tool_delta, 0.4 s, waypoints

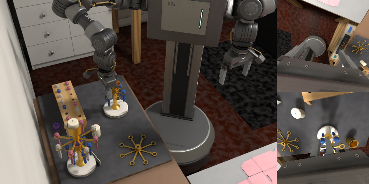R -139 967 1053, 0 100 0, -46 0 89, 17. L 381 804 981, 0 100 0, -88 0 -47, 110. Base. Camera 1116, 0 67 74, 100 0 0

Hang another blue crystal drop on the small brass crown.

R500500501501500499515 L500501499500500500500 B500500500
